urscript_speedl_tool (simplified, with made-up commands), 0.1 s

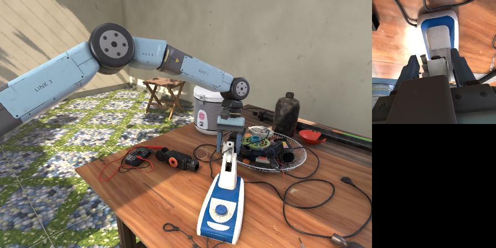R 159 442 770, -7 95 -32, 96 -2 -27, 58. Camera 589, 0 40 91, 100 -1 0

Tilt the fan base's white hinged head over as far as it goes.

speedl(in_tool([-0.017, 0.006, -0.051, -0.05, 0.01, 0.02]), a=5)
rq_move(0)
